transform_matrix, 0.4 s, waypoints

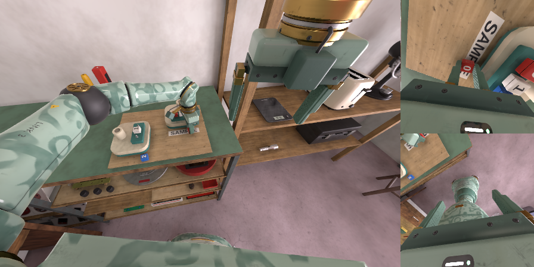R 333 -100 343, 0 0 -100, 0 -100 0, 110. L 565 85 30, 0 0 -100, 88 47 0, 27. Base. Camera 143 6 507, 64 5 -77, 7 -100 0
right matrix: 1.000 0.001 -0.001 0.333 0.001 -1.000 0.000 -0.100 -0.001 0.000 -1.000 0.343; gripper: 0.110
left matrix: -0.474 0.880 -0.003 0.565 0.880 0.474 -0.004 0.085 -0.002 -0.005 -1.000 0.030; gripper: 0.027
base: 0.000 0.000 0.000

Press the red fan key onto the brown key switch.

right matrix: 1.000 0.001 -0.001 0.334 0.001 -1.000 0.000 -0.100 -0.001 0.000 -1.000 0.343
left matrix: -0.133 0.991 -0.001 0.547 0.991 0.133 -0.003 0.129 -0.002 -0.002 -1.000 0.062; gripper: 0.000
